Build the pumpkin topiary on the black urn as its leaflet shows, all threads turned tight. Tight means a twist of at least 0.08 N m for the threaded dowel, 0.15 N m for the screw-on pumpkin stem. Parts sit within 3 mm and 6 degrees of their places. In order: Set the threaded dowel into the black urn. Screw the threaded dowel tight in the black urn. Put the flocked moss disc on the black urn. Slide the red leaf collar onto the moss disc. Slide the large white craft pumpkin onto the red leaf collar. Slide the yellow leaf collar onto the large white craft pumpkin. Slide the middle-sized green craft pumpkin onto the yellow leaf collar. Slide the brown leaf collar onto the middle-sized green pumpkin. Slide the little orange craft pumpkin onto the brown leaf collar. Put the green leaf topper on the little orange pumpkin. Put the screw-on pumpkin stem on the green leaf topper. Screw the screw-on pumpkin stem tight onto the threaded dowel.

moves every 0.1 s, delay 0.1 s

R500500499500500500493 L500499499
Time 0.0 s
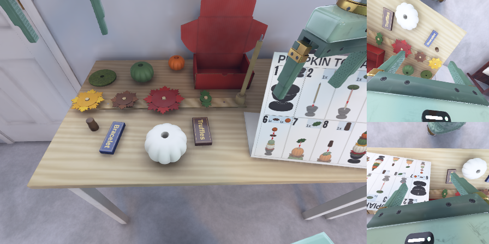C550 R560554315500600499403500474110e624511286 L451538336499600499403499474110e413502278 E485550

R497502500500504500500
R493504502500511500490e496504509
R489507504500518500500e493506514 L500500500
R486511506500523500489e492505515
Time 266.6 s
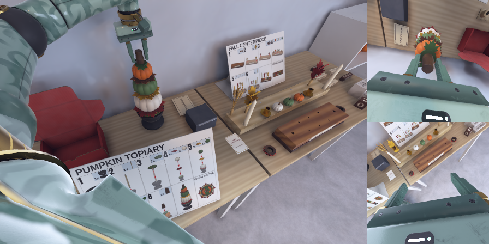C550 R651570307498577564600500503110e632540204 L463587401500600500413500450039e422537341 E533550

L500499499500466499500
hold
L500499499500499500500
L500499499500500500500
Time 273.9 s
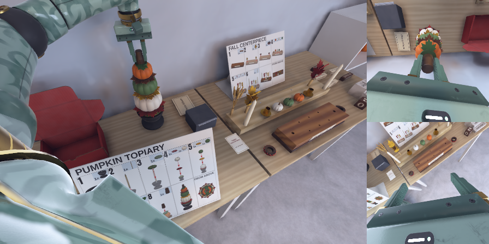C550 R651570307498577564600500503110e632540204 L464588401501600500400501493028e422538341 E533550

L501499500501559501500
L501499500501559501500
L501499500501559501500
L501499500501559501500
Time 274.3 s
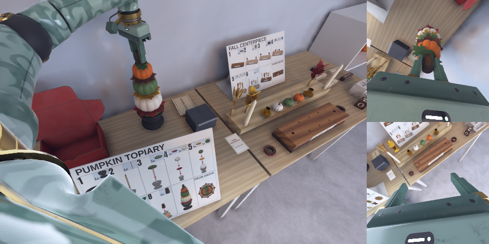C550 R651570307498577564600500503110e632540204 L463588401501600499432501573028e423541341 E533550

L501499500501559501500
L501499500501559501500
L502499500501559500500
L502499500501559500500e501502500
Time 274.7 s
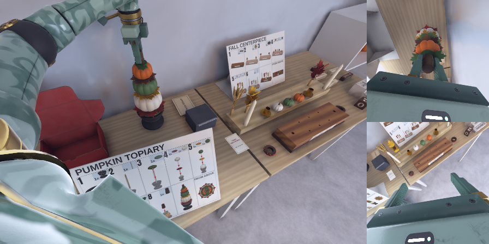C550 R651570307498577564600500503110e632540204 L463588401499600499513501599028e424544342 E533550

L502499499501559500500
L501499499501559500500
L501499499501559500500
L501499499501559500500
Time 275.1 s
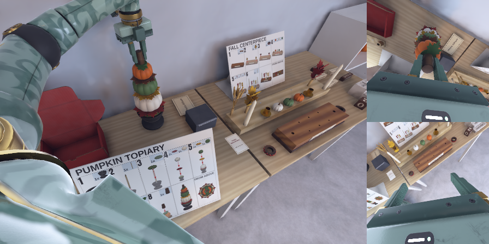C550 R651570307498577564600500503110e632540204 L463588401499600499585501553028e425546342 E533550

L501499499501556500500
L501499499500543500500
L500499499500528500500
L500499498500521500500
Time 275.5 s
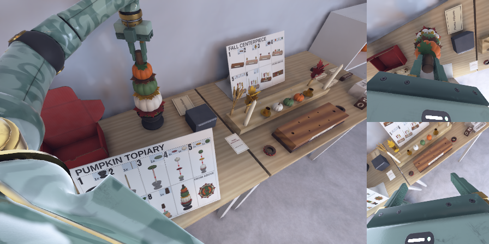C550 R651570307498577564600500503110e632540204 L464588401499600500597501478028e426549342 E533550

L500499499500497500500
hold
hold
L500499499500499500500
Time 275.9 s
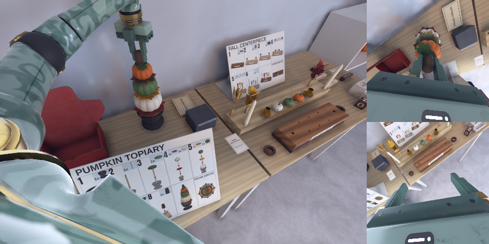C550 R651570307498577564600500503110e632540204 L464588401499600500596501472028e426549342 E533550

hold
L500499499500500500500
L500499499500507500500
L500499499500515500500
L500499499500519500500
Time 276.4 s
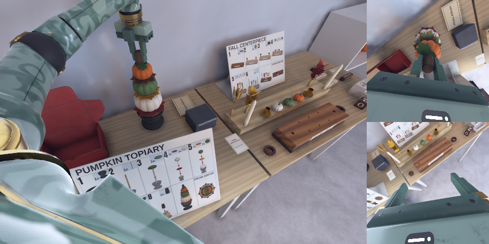C550 R651570307498577564600500503110e632540204 L464588401499600500594501465028e426549342 E533550

L500499499500519500500
L500499499500519500500
L500499499500518500500
L499499500500511500500
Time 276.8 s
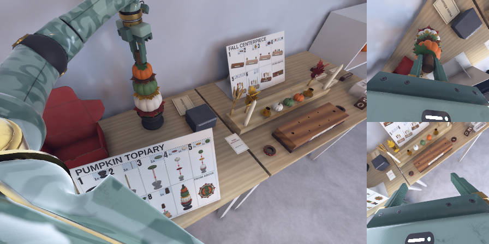C550 R651570307498577564600500503110e632540204 L464588401500600500581500441028e426550342 E533550

hold
hold
hold
L500499499501508500500
L500499499501516501500
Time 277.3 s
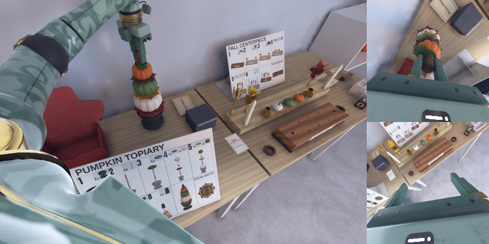C550 R651570307498577564600500503110e632540204 L464588401500600500577500436028e426551342 E533550

L499499500500519501500
L499499500500519500500
L500499499500519500500
L499499500500518500500
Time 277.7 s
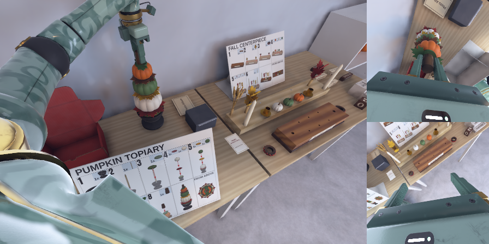C550 R651570307498577564600500503110e632540204 L464588401500600500556500417028e426552342 E533550

L499499500500511500500
hold
hold
L499499500501501501524
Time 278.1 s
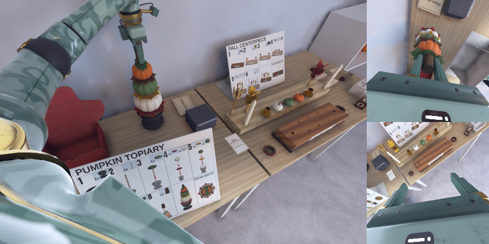C550 R651570307498577564600500503110e632540204 L464588401500600500545500410028e427552342 E533550

hold
hold
hold
hold
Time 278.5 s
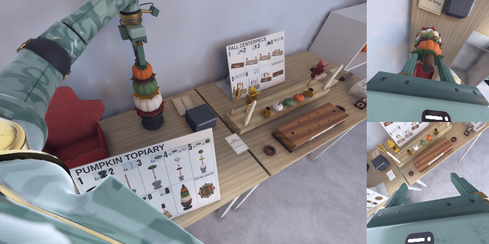C550 R651570307498577564600500503110e632540204 L464588402499600501544501410052e427552342 E533550

L500499499
L500496499
L499487499
L500478499
L501470498
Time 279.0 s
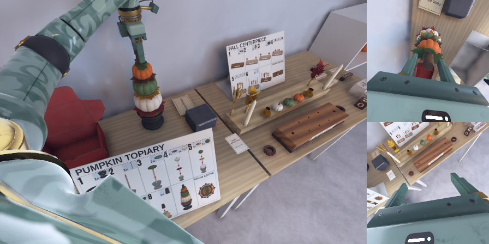C550 R651570307498577564600500503110e632540204 L463584401499600501544501410052e427551342 E533550

L502466495
L508474483
L515485469
L518493460e478489491
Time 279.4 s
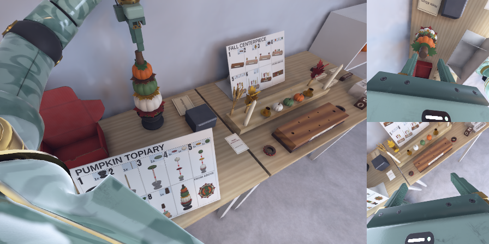C550 R651570307498577564600500503110e632540204 L466572396499600502544502410052e426544342 E533550

L519496456
L519498456498500499500
L519498459
L516498467
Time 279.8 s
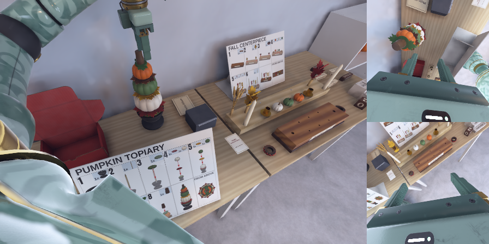C550 R651570307498577564600500503110e632540204 L475570376499600502544502410052e418540339 E533550

L512498476
L506499486
hold
hold
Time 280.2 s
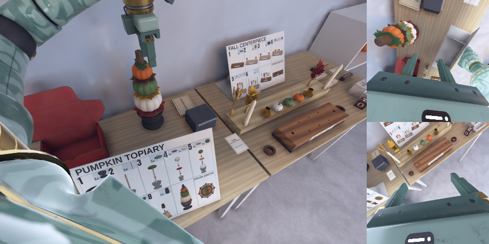C550 R651570307498577564600500503110e632540204 L478570370499600501544501410052e417539339 E533550

L500500500
hold
hold
hold
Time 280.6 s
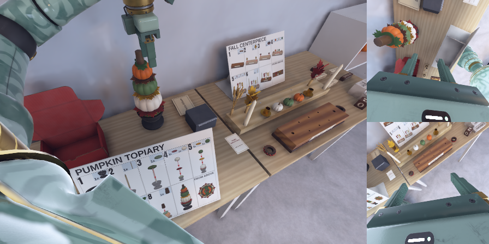C550 R651570307498577564600500503110e632540204 L478570370500600500544501410052e417539339 E533550

hold
hold
hold
hold
